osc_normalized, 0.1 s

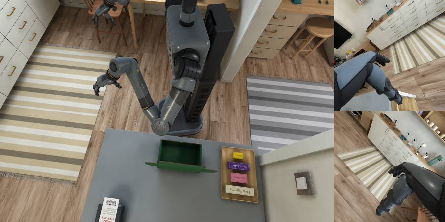R 509 -366 239, 0 0 -100, 100 0 0, 96, tips 17 -13 122, 29 106 123, 6 107 125, -18 107 121. L 487 133 230, 0 0 -100, -100 0 0, 96, tips 17 13 122, 29 -106 123, 6 -107 125, -18 -107 121. Base. Camera 239 692 1073, -6 -41 -91, -99 13 1

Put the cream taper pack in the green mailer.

[0.000, 0.000, 0.000, 0.000, 0.000, 0.000, -1.00, 0.000, 0.000, 0.000, 0.000, 0.000, 0.000, 0.000, 0.000, 0.000, 0.000, 0.000, 0.000, -0.002, 0.002, 0.000, 0.000, 0.000, 0.000, -1.00, 0.000, 0.000, 0.000, 0.000, 0.000, 0.000, 0.000, 0.000, 0.000, 0.000, 0.000, 0.000, -0.001, 0.000, 0.049]
